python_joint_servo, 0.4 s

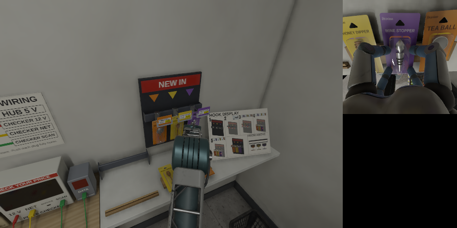R joints -60 69 36 87 -1 57 106, 585 79 46, 1 1 -100, -41 -91 -1, 67, tips 0 -43 156, 43 0 157, 0 43 157, -43 0 157. Torso joints 581. Base. Camera 31 164 728, 87 1 -50, 1 -100 0
arm.servo_j([-1.051, 1.205, 0.632, 1.510, -0.013, 0.990, 1.845])
arm.gripper.move(0.067)
arm.move_thumb(0.000, -0.043, 0.156)
arm.move_index(0.043, 0.000, 0.157)
arm.move_middle(0.000, 0.043, 0.157)
arm.move_ring(-0.043, 0.000, 0.157)
torso.move(0.581)
base.move(0.000, 0.000, 0.000)

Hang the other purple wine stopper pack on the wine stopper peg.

arm.servo_j([-1.090, 1.312, 0.507, 1.609, -0.120, 0.931, 1.870])
arm.gripper.move(0.052)
arm.move_thumb(0.000, -0.023, 0.150)
arm.move_index(0.014, 0.000, 0.146)
arm.move_middle(0.000, 0.014, 0.146)
arm.move_ring(-0.014, 0.000, 0.146)
